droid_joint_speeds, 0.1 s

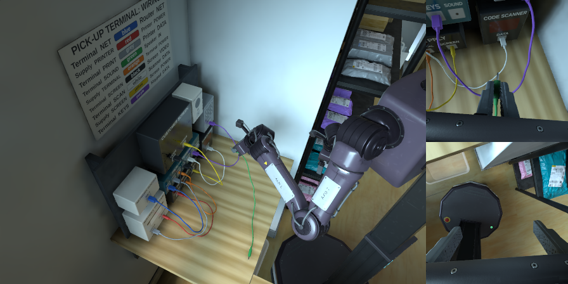R joints -5 14 -53 115 -7 -108 39, 263 -20 109, 2 -17 -99, 35 -92 16, 110. L joints -13 26 8 119 -39 -68 64, 481 326 184, 56 16 -81, 29 -96 1, 9. Torso joints 915. Base. Camera -182 835 1110, 59 -35 -73, -51 -86 0

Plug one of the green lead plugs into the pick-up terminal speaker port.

[0.00, 0.00, -0.01, 0.00, 0.00, 0.00, 0.00, 0.00, 0.32, -0.10, 0.23, -0.33, 0.08, -0.26, 0.08, 1.00, 0.000, 0.000, 0.000, 0.00]
